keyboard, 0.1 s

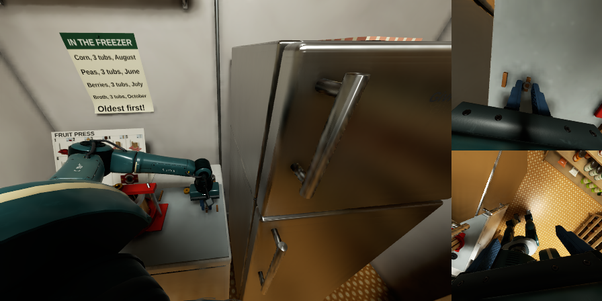R 288 71 22, -1 100 0, 77 1 -64, 110. L -82 554 403, 0 100 0, -99 0 -10, 19. Base. Head 34 34. Camera 587, 0 55 83, 100 0 0

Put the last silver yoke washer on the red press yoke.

L> x19
